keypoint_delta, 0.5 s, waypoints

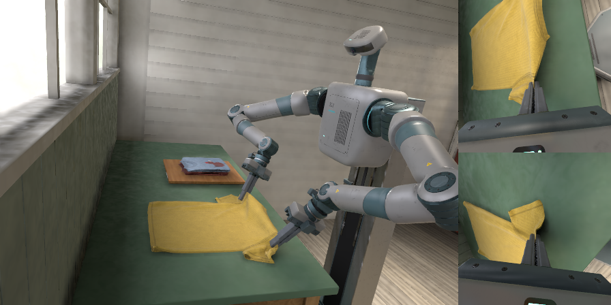R 128 561 1265, -35 85 -39, 85 46 24, 3. L 224 561 929, -52 83 21, 85 47 25, 3. Base. Camera 590, 3 28 96, 99 -12 0

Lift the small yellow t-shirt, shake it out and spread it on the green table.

R499500500491494497513506503 L499500500513506503491494497 B500500500
